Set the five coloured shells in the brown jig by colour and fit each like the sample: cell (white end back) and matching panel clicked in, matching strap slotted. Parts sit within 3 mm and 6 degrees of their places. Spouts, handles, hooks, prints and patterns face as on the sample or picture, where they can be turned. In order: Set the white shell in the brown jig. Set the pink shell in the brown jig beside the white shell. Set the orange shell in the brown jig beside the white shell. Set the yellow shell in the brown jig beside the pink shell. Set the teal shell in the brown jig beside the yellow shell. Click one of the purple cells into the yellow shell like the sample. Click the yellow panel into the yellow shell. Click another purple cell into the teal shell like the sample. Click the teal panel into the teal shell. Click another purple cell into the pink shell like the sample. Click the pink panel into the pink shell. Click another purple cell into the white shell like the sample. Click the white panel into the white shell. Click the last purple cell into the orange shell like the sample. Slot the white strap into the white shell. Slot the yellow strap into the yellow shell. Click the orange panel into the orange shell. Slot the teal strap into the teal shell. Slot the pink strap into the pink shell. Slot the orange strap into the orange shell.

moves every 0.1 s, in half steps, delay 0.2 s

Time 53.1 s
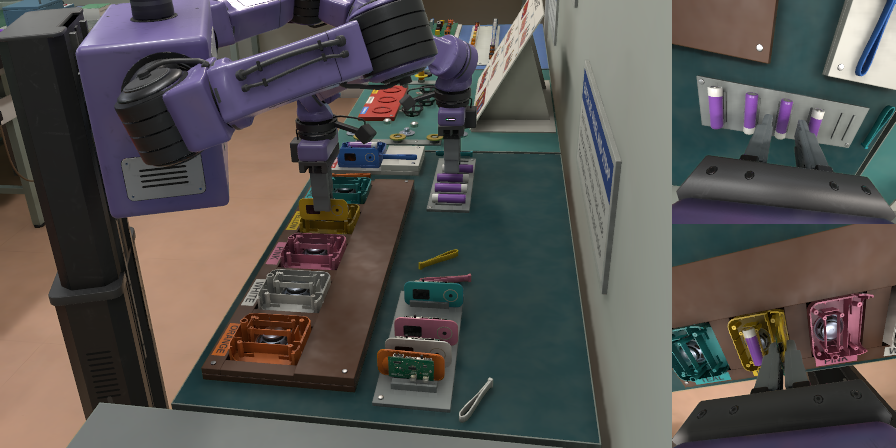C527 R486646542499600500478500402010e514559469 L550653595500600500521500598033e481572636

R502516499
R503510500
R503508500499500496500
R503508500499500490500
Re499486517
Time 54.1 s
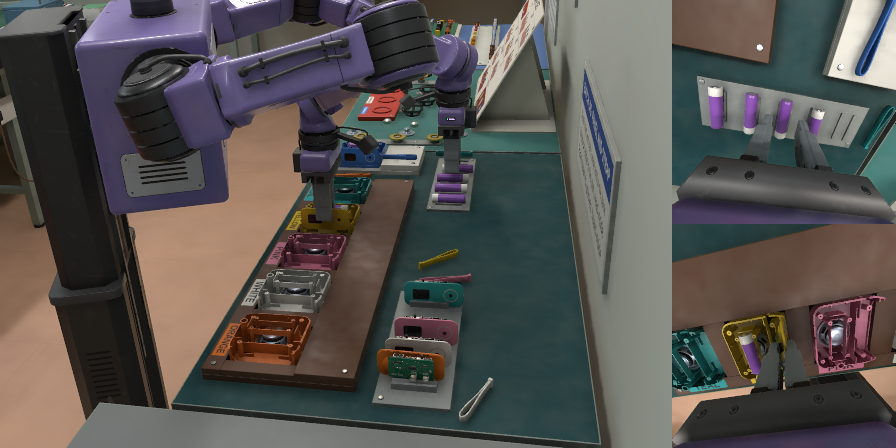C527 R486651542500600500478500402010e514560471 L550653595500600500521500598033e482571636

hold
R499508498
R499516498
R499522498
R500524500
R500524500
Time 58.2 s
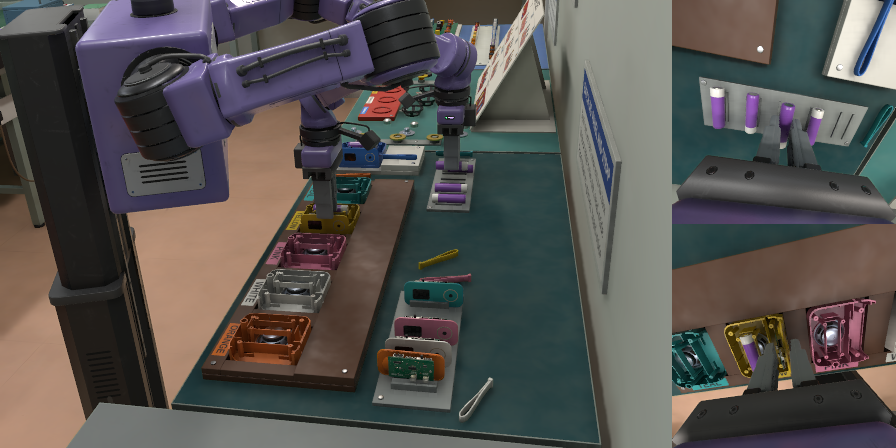C527 R489646538500600500478500402021e513557465 L547648595501600500522500598016e479568638

R594492355498498501500 L329478465e418480564
R597498352 L319494466500498503500e416492559
R598500354 L324500468
R597500355 L335506469
R592502362499498498500 L362512472
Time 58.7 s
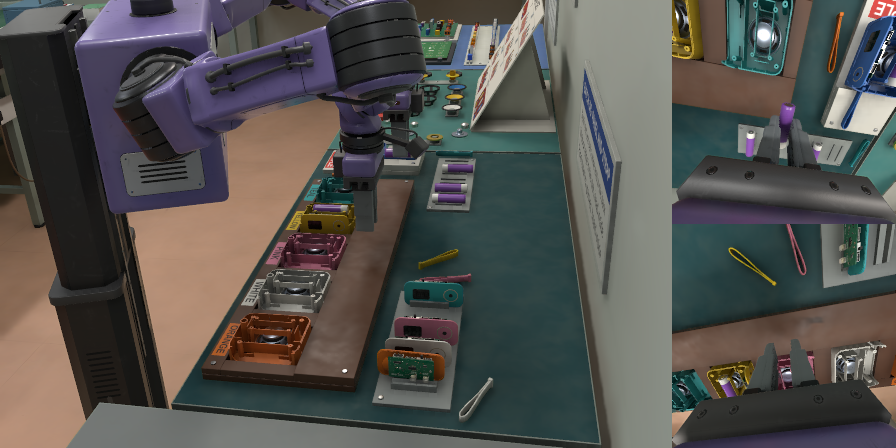C527 R508643511499600501479501402021e504554434 L517642589501600500521499598016e464564650

R584504371 L387520476
R573506389 L425530483
R562510409 L458534491
R541520441 L482528497
R524528466
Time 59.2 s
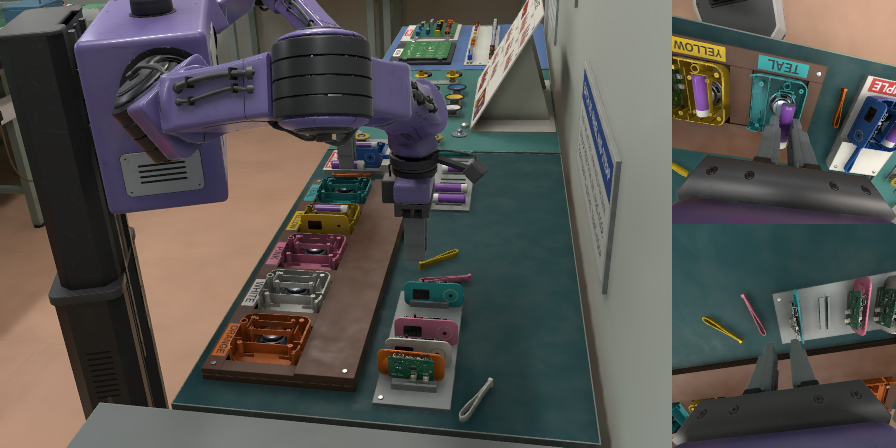C527 R523644487500600501480501402021e492556416 L496646584500600500521500598016e457565654

R509526486
L500502500
hold
hold
R500500500 L500500500
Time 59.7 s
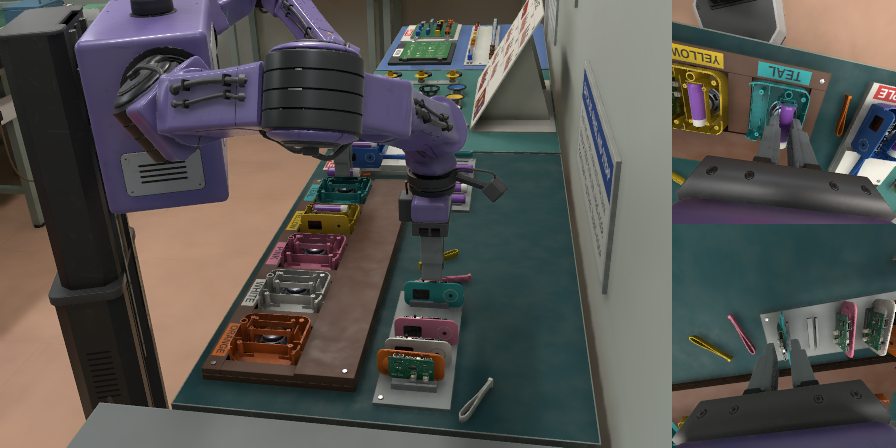C527 R526648483500600500480500402021e491558415 L495648584500600500521500598016e457565654

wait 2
L500504500500502500500
L502508499e503510500
L502514499
L502520499
L500520500
L500516500
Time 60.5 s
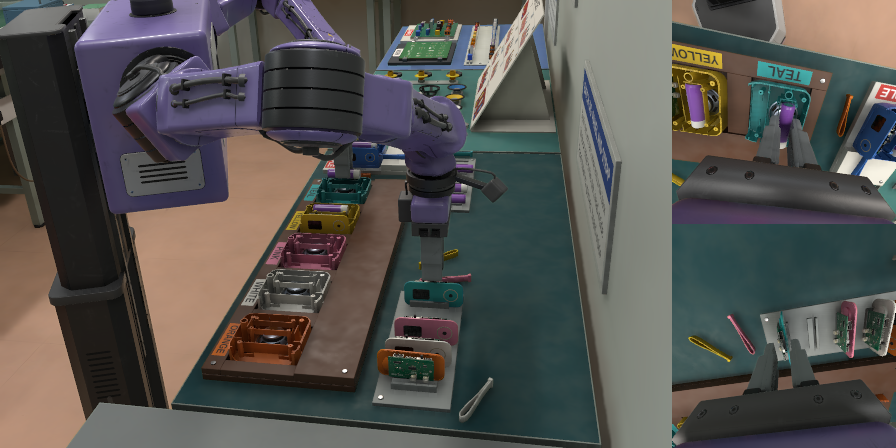C527 R526648483500600500480500402021e491558415 L495649584500600500522500598016e458567654

L500510500
hold
hold
hold
hold
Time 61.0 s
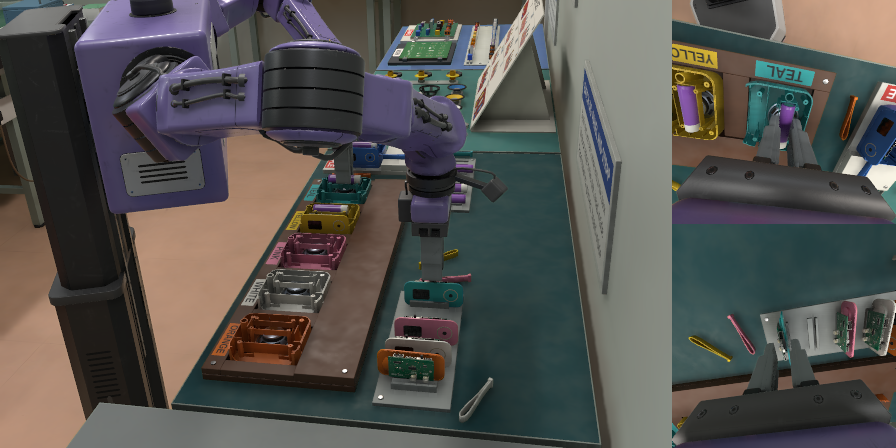C527 R526648483500600500480500402021e491558415 L496651584500600500522500598016e459568653

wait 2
R503506500 L500510500
R503514500 L500518500
R504528499 L500518500
R503536500 L500516500
R503538500
R501532502 L500512500498500501510
R501522502 L500506500498500501507
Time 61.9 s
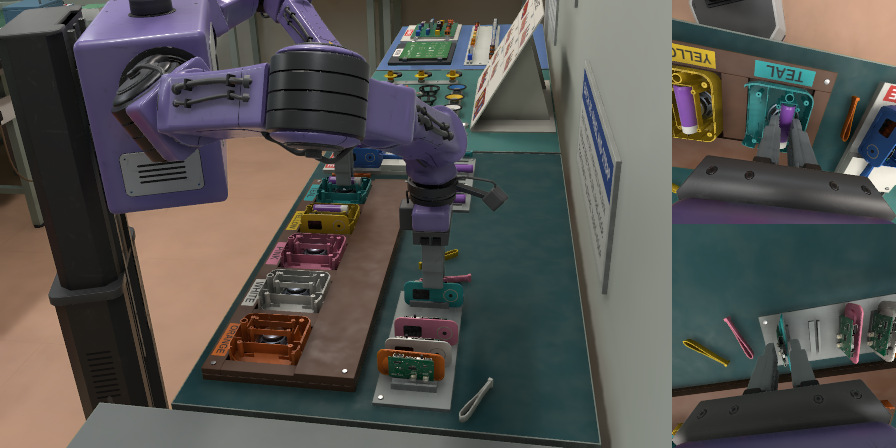C527 R527652483500600500480500402021e493559416 L496652584500600500522499598016e459568653

R501514502 L498500501
L500488500
R499502498500500500479 L499486498
L499480498
R500500500 L500472500
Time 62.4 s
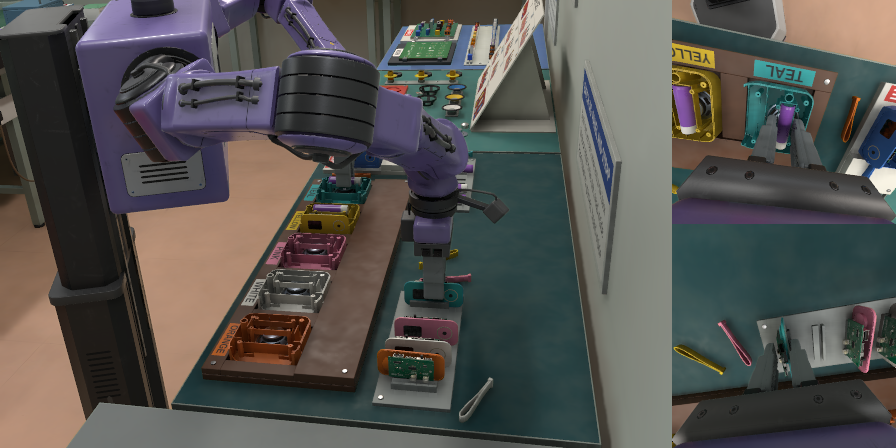C527 R527655483500600500480500402011e494560417 L496652584500600500522500598023e459568653

L501470502
L501476502500500500477
hold
L499496498
hold
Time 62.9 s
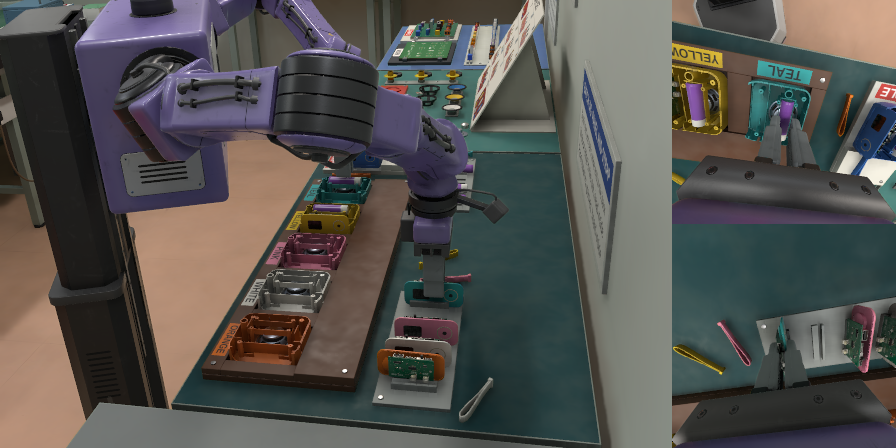C527 R527655483500600500480500402010e494560417 L496648584500600500522500598000e457566654

L500502500
hold
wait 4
R500472500 L500504500
R498442504 L500510500
R490412525 L500514500
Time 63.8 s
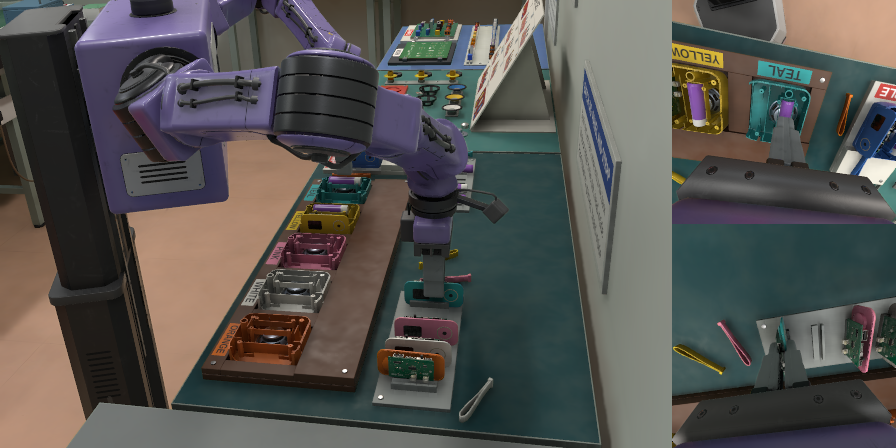C527 R527655483500600500480500402010e494560417 L496648584500600500522500598000e457566654

R476402555 L497514500
R462422597 L498514501
R449450634 L498514501
R441478657 L500518503
R437494669 L501520502500500500500e504516499
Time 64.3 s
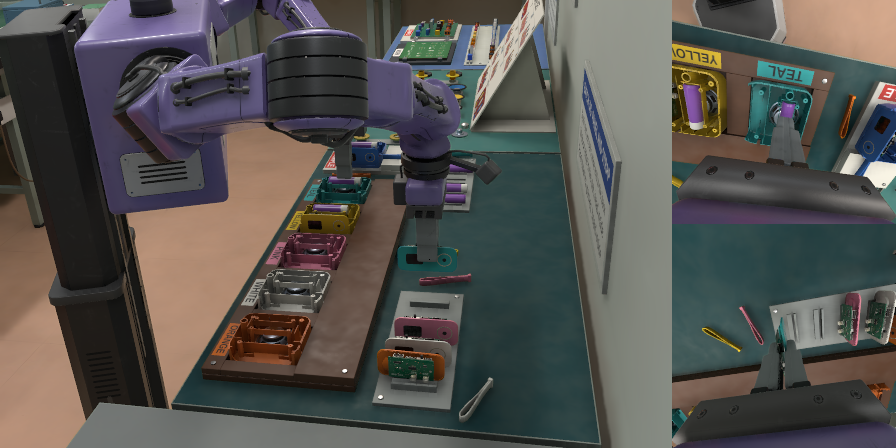C527 R523640492501600500480500402010e496553422 L496650584500600500522500598000e458566654

R435500673501502502500 L501522502
R434502674 L500520503
R435502676 L500502503
R435502676 L499478508
R435502676503502500500 L496462544
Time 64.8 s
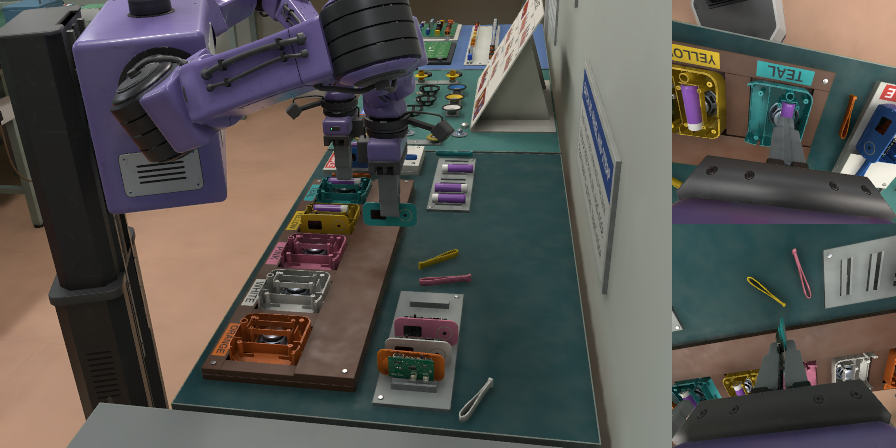C527 R511638523500600499479499402010e510551450 L496650584500600500522500598000e458567654

R433500672 L491450582500500500524
R435502663 L483458615
R440506650 L481476628
R451520627 L484490625
R463532598 L488498611
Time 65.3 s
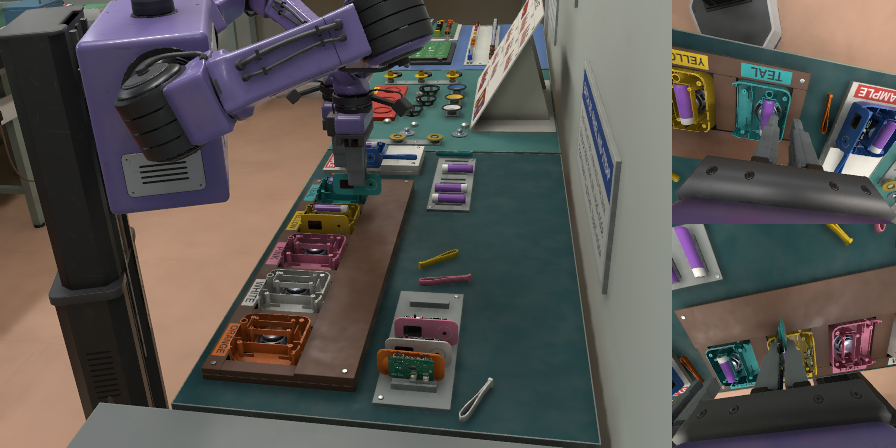C527 R499639556500600499479499402010e511555482 L494644596500600500522500598024e440570660

R477542562 L489500591
R488542532 L492500570
R496532511 L494500545
hold
hold
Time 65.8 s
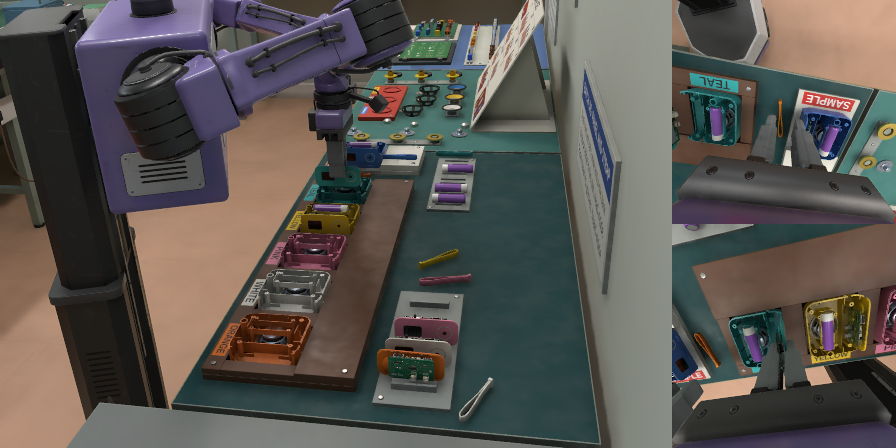C527 R492645572500600500478500402010e508561495 L492643615500600500522500598024e422578661

hold
hold
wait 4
R501506502501502504500
R501512502502504511500
R501520502
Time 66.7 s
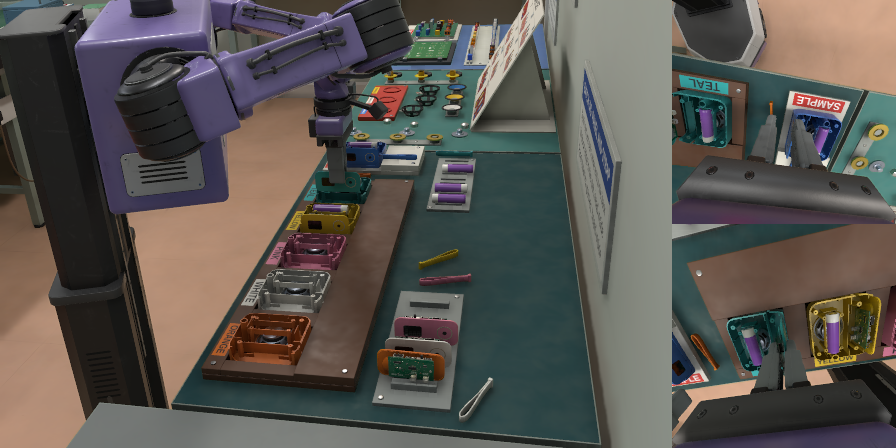C527 R493646572500600500478500402010e508562495 L492643617500600500522500598024e421578661

R501522502
R503518500
R503510500
R503508500500500494500
R502508499498500489500
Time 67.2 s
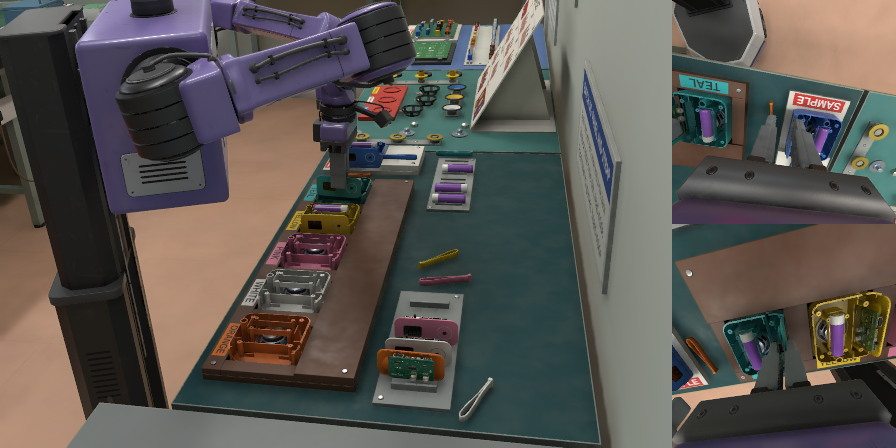C527 R493650573495600501477500403010e509565495 L492643617500600500522500598024e421578661

hold
hold
hold
hold
hold
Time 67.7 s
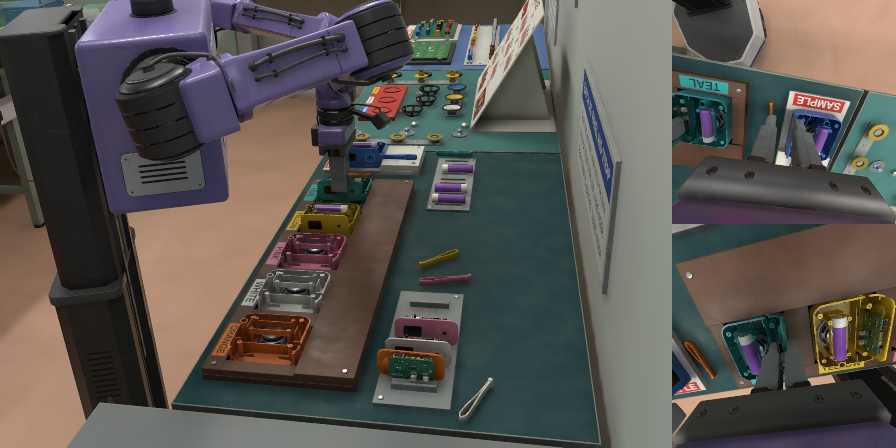C527 R493651573500600500477500403010e509564496 L492643617500600500522500598024e421578661

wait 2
R500508500 L519496513500492500509
R500516500 L543494529500484500500
R500522500 L579492551500472500500
R500524500 L605494565500462500500
R500524500 L621496575500456500500
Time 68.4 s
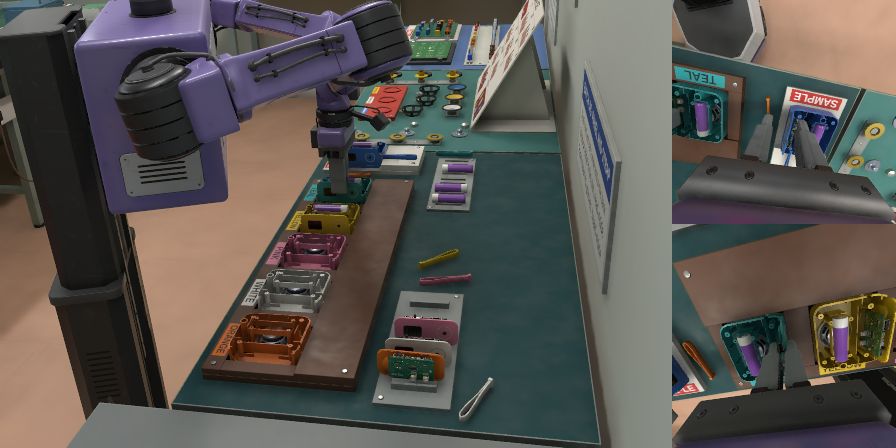C527 R493653573500600500477500403010e509565497 L497643621500600500516500599033e425576661

R502526499 L624498578499456498500e591464489
R502526499 L614500573500458497500e583470486
L602500565500464497500e576482484
R502516499 L584502554502470499500
R502506499 L566502543500476500500
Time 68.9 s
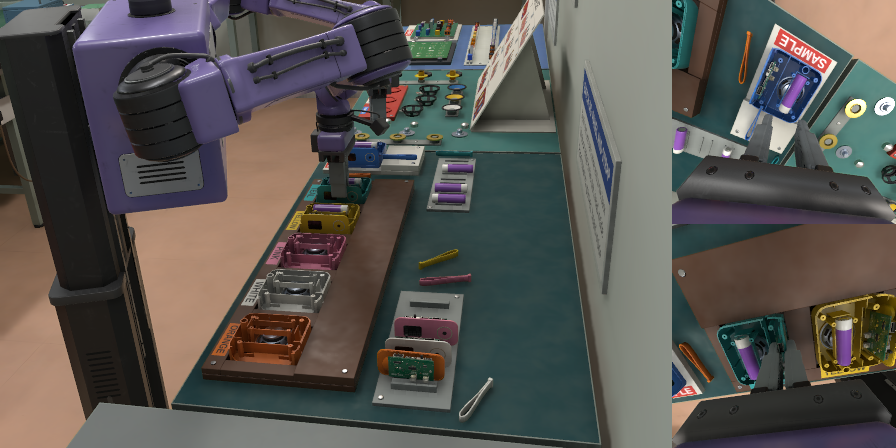C527 R493654573500600500477500403010e509566497 L519642635500600500487500599033e441569660

R502504499 L542502527
R500504500500500500511 L523500514
hold
hold
hold
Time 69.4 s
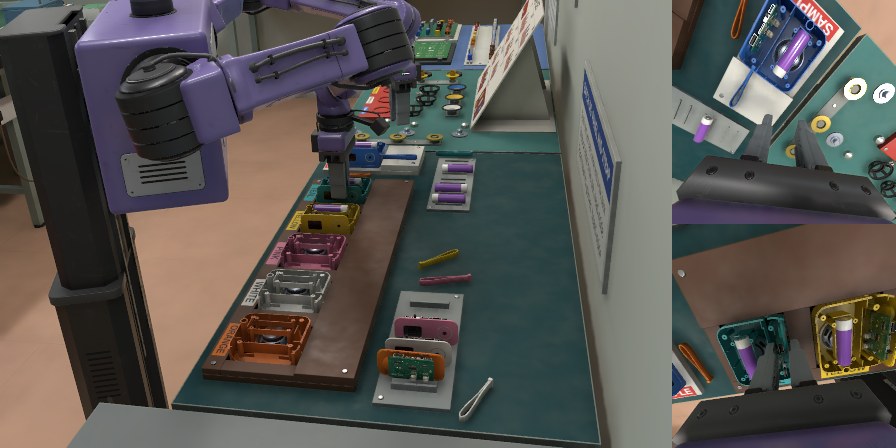C527 R493654573500600500477500403021e509566497 L528642640499600500477500597033e448568658

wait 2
R502494499
R502470499
R509444492500498500500
R539432466500492500500
R577436433500484500500e518450423
